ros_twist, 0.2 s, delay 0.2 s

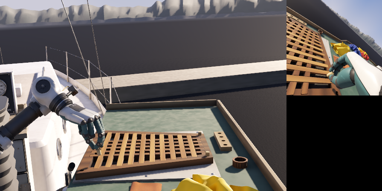R 416 -385 83, 21 -18 -96, 71 -64 27, 2, tips 15 38 124, 24 57 126, 6 52 124, -10 43 56, -22 42 51. Base. Camera 272 -1409 448, 27 94 -21, 96 -29 -5

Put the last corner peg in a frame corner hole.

twist: {linear: {x: 0.000, y: -0.002, z: -0.001}, angular: {x: 0.00, y: 0.00, z: 0.00}}
gripper: {position: 0.001}
thumb: {thumb_x: 0.000, thumb_y: 0.000, thumb_z: 0.000}
index: {index_x: 0.000, index_y: 0.000, index_z: 0.000}
middle: {middle_x: 0.000, middle_y: 0.000, middle_z: 0.000}
ring: {ring_x: 0.000, ring_y: 0.000, ring_z: 0.000}
little: {little_x: 0.000, little_y: 0.000, little_z: 0.000}
cmd_vel: {linear: {x: -0.015, y: 0.025}, angular: {z: -0.20}}
